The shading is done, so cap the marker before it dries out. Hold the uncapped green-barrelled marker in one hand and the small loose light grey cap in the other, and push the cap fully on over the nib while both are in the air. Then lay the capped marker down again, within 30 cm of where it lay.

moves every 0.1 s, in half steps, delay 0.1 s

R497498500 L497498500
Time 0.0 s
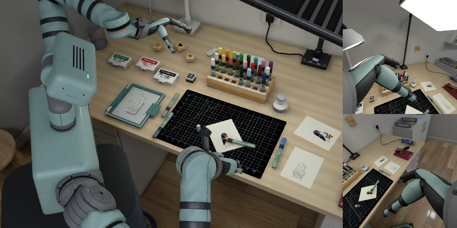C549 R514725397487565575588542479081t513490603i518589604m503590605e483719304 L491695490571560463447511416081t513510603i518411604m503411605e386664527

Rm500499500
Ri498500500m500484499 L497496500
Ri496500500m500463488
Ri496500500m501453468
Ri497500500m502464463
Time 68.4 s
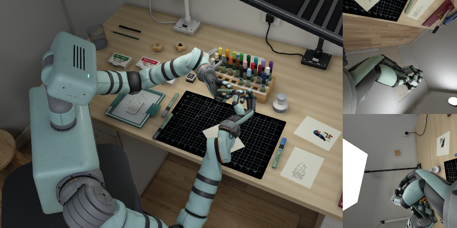C549 R536714449502437578581546536001t518529590i515549591m505536561e478771359 L527726460551445434506425566005t513469604i517451605m504452604e438761514

Rt497505498m500500497
Rt497506498m500500497
R498502504i500496499
R499502506t497506497m500500497
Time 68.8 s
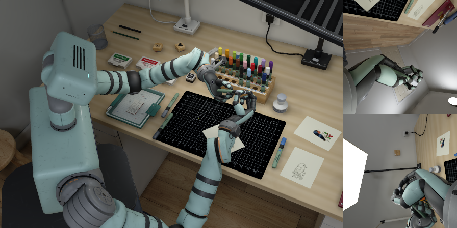C549 R536714449502437578581546535001t518529591i516549591m505536558e478771359 L527726460551445434506425566005t513469604i517451605m504452604e438761514

R501502504
R501504504
Rt496504498i500498498m500500498
Rt496503499i500498499m500501499
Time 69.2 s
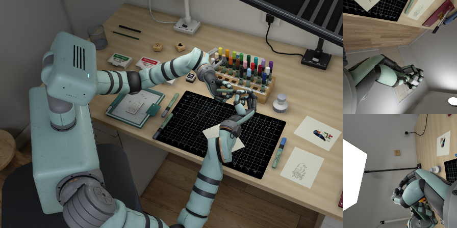C549 R536714450502437578581546536000t519530590i515549591m506536555e479771359 L527726460551445434506425566005t513469604i517451605m504452604e438761514

hold
Rt496504498
R497500502 Lt501481492i500514494m500506498
R500496497 Lt502476489i500517492m500507497
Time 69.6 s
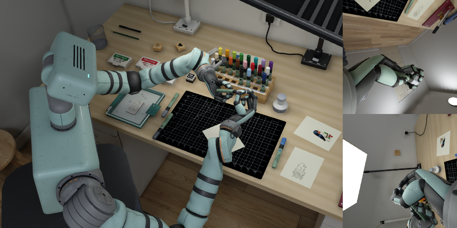C549 R536714450501437578581546536001t519529590i515549591m506537554e479771359 L527726460551445434506425566005t513469604i517451605m504452604e438761514

R504494492 Li499517492m501508497
R507492492 Lt502475488i497517492m501508496
R508492494 Lt502478489i495510495m501512494
R509496496t498501500 Lt503480490i497507496m501515493
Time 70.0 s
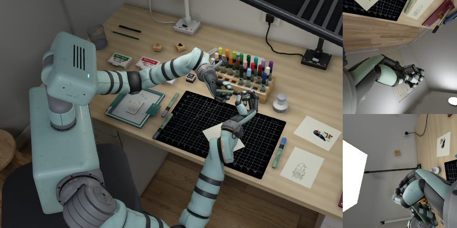C549 R538713449502437578581546536000t516532589i516548591m506537554e480769357 L527725460551445434506425566000t511465603i518460602m503447606e438761514

R509500498t499497502i500502501m500499505
R507502500t499496502 Lt503484493i497503498m500514493
R506500501t499496502 Lt502489496i498501500m499513495
Rt499497501m500500505 Lm500513494
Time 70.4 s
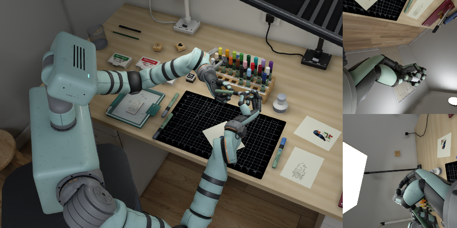C549 R540714449502437578581546536000t515530590i516549591m506536559e481768357 L527725460551445434506425566000t511465603i518460601m503447606e438761514

Lt504488495i499503499
Rm500500502 Lm502513494
Rm500501501
hold
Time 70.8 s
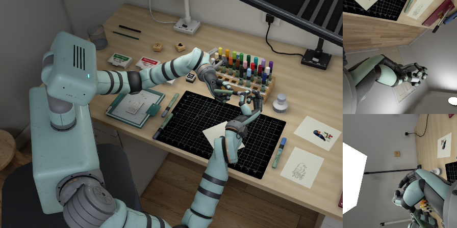C549 R540714449502437578581546535002t515528591i516549591m506536562e481768357 L527725460551445434506425566000t510466603i517461601m503448606e438761514

Rt500501500
hold
Rt499500500i500501500 Lt506487495i500501499
R498498497501500504500t499494500i499507500
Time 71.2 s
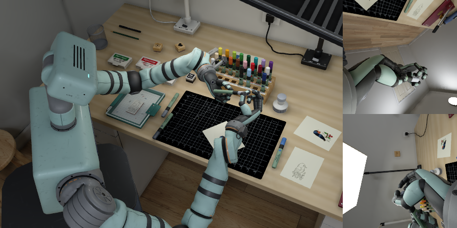C549 R541714449502437578581546535002t515528591i516549591m506537563e481768357 L527725460551445434506425566000t510466603i517462601m504448606e438761514

R496498495500498510500t499488500i499510500
R494498495499498513500t499487500i498509500
R492498493502498516500t500493499i499505500
R495498494503498515500t500500499
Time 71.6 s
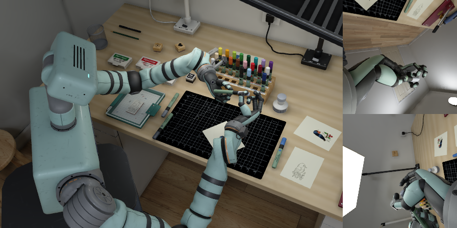C549 R540714448506437578577553536018t513517591i514559592m506537563e480770358 L527725460551445434506425566000t510466603i517461601m504448606e438761514

R496498495501500512500e492506513 Lt507487495m500514493
R490502503500500507500t500502500
R481506511
R474512519
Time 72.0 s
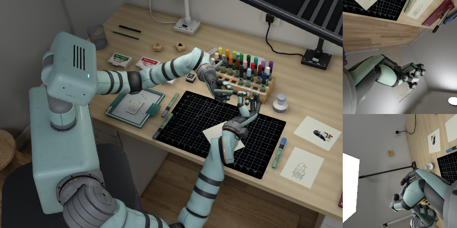C549 R539715448510437577572558537017t514518590i514560592m506537563e477772361 L527725460551445434506425566000t511466604i517461601m503449606e438761514

R469514525 Lt503484493m501511495
R469514525
R474514522
R482508516
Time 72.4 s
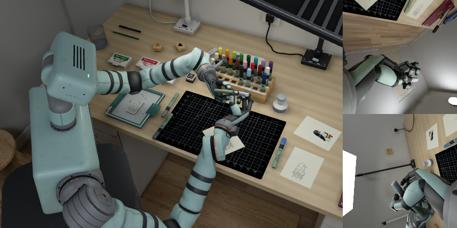C549 R533719454510437577573558537017t514519590i514560592m506537563e471776366 L527725460551445434506425566000t511465603i517460601m502448606e439761514

R489504508 Li500503499m502512494
R492502503 Lt504484493
Lt504483493
Li499504499
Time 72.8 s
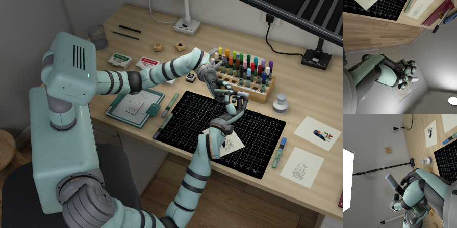C549 R531720456510437577572558537017t514519590i514560592m506537563e470776368 L527725460551445434506425566000t511465603i517460602m503448606e439761514

Lt503482492i499504498
Lm501514493
Lt504481491i500505497
R498496497498500501500t500503500i500497500
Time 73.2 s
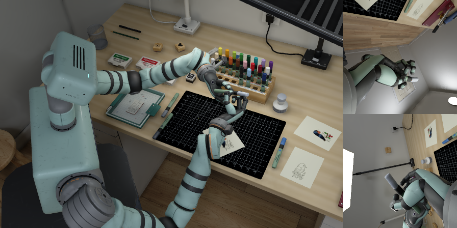C549 R531720456510437577572558537017t514519590i514560592m506537563e470776368 L527725460551445434506425566000t510465603i517461602m502448606e439761514

R498494497494502505500t501504500i501495500 Lt504480491
R498494497493506508500t501504500i501495500 Lm502515493
R498494497495506506500t501503500i501495500
R498496497496504505500t500502500i500495500 Lt503484493i499503499m502514494
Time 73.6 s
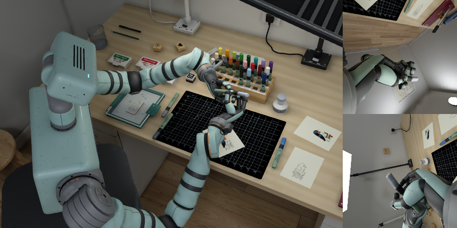C549 R531720455515441579571562533011t514522590i515555592m506537563e468777371 L527725460551445434506425566000t511465603i518461602m502448606e439761514

R498496497497502502500t500502500i500495500 Lt502486494i499502499m502513494
Rt500503500i500495500
Rt500503500i500499500
Rt500501500i500499499 Lt503484494i500503499
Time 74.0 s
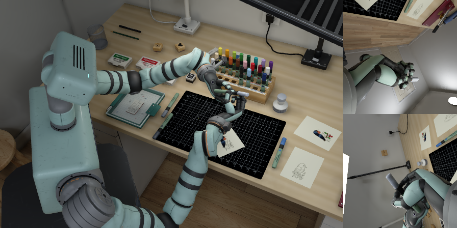C549 R531720455517443580570564531006t515525591i515551592m506537563e468777371 L527725460551445434506425566000t510465603i517461602m504448606e439761514

Rt500502499i501496498m500500499
Rt501505497i502492496m500500497
Rt501508496i502490495 Lt504483492
Rm500500497 Lm500514493
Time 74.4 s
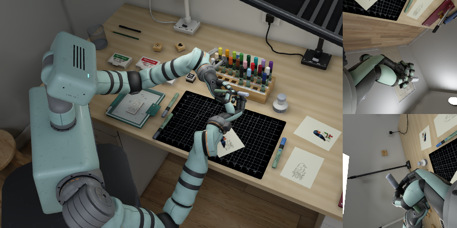C549 R531720455517443580570564531005t515526590i516550592m506537561e468777371 L527725460551445434506425566000t510465604i517461602m504448606e439761514

Rt501508497i501490495m500500497 Lt504482492i499504498
hold
Rm500500497 Lt504482492m500515493
Lt504481491i500505497
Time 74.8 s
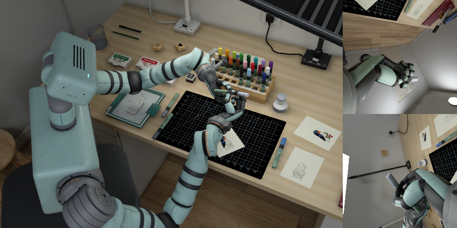C549 R531720455517443580570564531004t515526590i515549592m506537558e468777371 L527725460551445434506425566000t510465603i517461602m504448606e439761514

Lt505480491i500506497m501516492
R498496497m500500498
hold
Lt503485494i499502499m501514493
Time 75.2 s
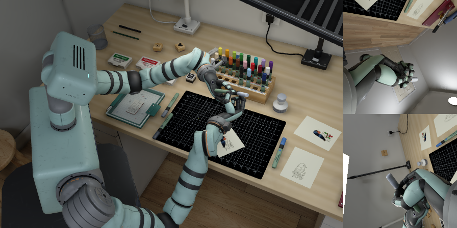C549 R531720455517443580570564531004t515526590i515549592m506537555e468777371 L527725460551445434506425566000t511465604i518461602m503448606e439761514

Rm500501498
Lt503486494m501513494
Lt502493497i500501499m501506497
Lt501500500i501500500m501500500
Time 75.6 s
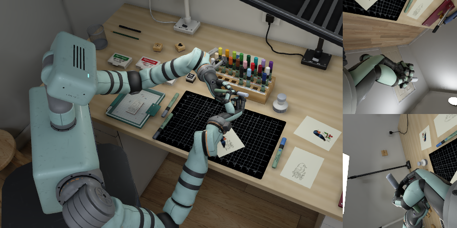C549 R531720455517443580570564531004t515526590i515549592m506538553e468777371 L527725460551445434506425566000t510465604i517461602m503448606e439761514

Lt501501500i500499500m500499500
Lt501501500i500498500m500499500
Lt501502500i500497501m500499500
Lt501503500i501496501m500497500
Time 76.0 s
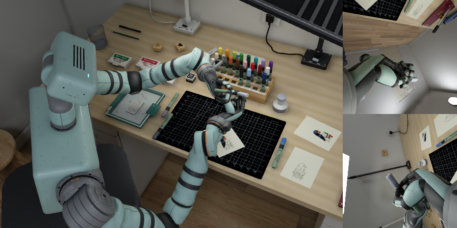C549 R531720455517443580570564531004t515526590i515549591m506538553e468777371 L527725460551445434506425566002t510467604i517460602m503445606e439761514

Lt501511500i501488502m500492499
Lt501511500i500485502m500492498
Lt501509500i500488502m500496499
Lt501504501i500493502m500501500
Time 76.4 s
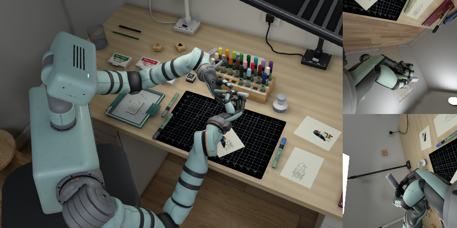C549 R531720455517443580570564531005t515526590i515548591m506538553e468777371 L527725460551445434506425566022t511477604i518447604m503438605e439761514

Li500497501m500504500
hold
Lt501500500i500499500
L499498498
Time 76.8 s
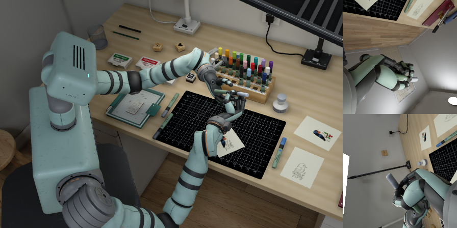C549 R531720455517443580570564531005t515526590i515548591m506538553e468777371 L527725460551445434506425566025t512480605i518442605m503441605e439761514

L500500500
L501500502
hold
L500498500
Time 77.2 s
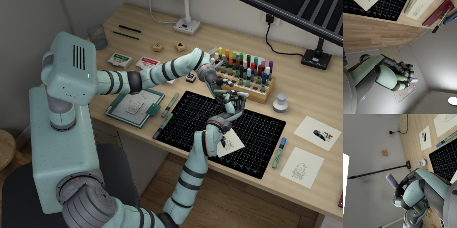C549 R531720455517443580570564531005t515526590i515548591m506538553e468777371 L527726460551445434506425566025t513480605i518442605m503441605e439761514

hold
hold
hold
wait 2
R499496498500498493500 L495498496
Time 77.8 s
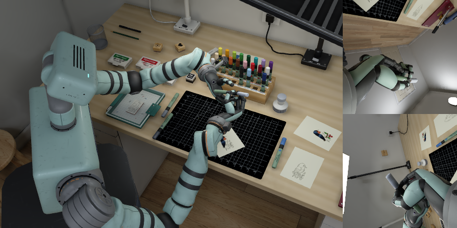C549 R531720455517443580570564531005t515526590i515548591m506538553e468777371 L528726460551445434506425566025t513480605i518442605m503441605e439761514

R497494500499496486500 L491498494
R496494498497494480500 L488498494
R496494498495492476500 L488498494e494498509
R497492500496492478500 L491498494e495492514
